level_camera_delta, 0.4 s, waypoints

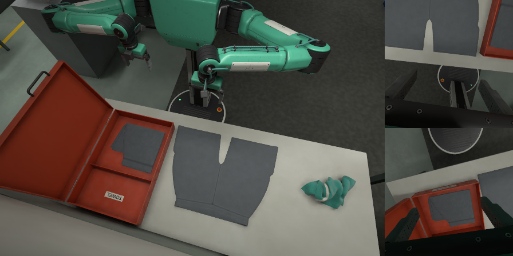R -284 697 690, 0 100 0, 95 0 -32, 110. L 32 681 487, 0 100 0, -95 0 32, 110. Base. Camera 1944, -3 89 45, 100 4 0

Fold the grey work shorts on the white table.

R502500500500500500500 L502500500 B484620517
